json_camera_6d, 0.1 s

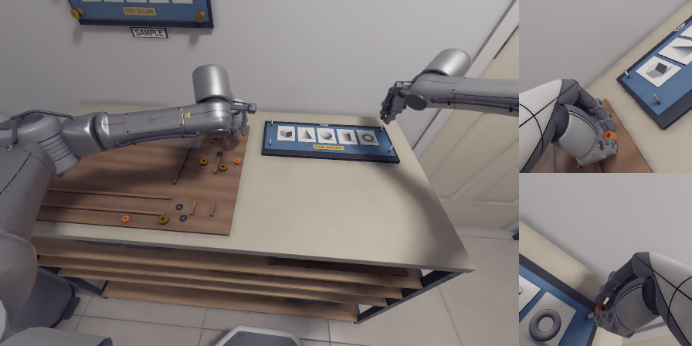R 430 -185 754, 0 67 74, 9 -74 66, 8, tips 17 38 134, 26 63 135, 6 63 134, -11 45 62. L -64 -121 700, 0 67 74, -19 73 -66, 8, tips 16 -38 134, 26 -63 135, 7 -62 135, -11 -45 64. Base. Camera 514, 0 -67 -75
{"right": {"position": [0.430, -0.185, 0.754], "rotation": [-0.996, -0.064, 0.061, 0.089, -0.742, 0.665], "gripper": 0.008, "thumb": [0.017, 0.038, 0.134], "index": [0.026, 0.063, 0.135], "middle": [0.006, 0.063, 0.134], "ring": [-0.011, 0.045, 0.062]}, "left": {"position": [-0.064, -0.121, 0.700], "rotation": [0.982, 0.139, -0.128, -0.189, 0.729, -0.658], "gripper": 0.008, "thumb": [0.016, -0.038, 0.134], "index": [0.026, -0.063, 0.135], "middle": [0.007, -0.062, 0.135], "ring": [-0.011, -0.045, 0.064]}, "base": [0.000, 0.000, 0.000]}

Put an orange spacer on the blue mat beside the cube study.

{"right": {"position": [0.430, -0.185, 0.755], "rotation": [-0.996, -0.064, 0.061, 0.088, -0.743, 0.664], "gripper": 0.000, "thumb": [0.016, 0.045, 0.132], "index": [0.025, 0.059, 0.134], "middle": [0.007, 0.060, 0.133], "ring": [-0.011, 0.045, 0.063]}, "left": {"position": [-0.031, -0.154, 0.717], "rotation": [0.987, 0.119, -0.109, -0.162, 0.734, -0.659], "gripper": 0.000, "thumb": [0.016, -0.042, 0.133], "index": [0.025, -0.060, 0.135], "middle": [0.007, -0.059, 0.134], "ring": [-0.011, -0.044, 0.064]}, "base": [0.000, 0.000, 0.000]}
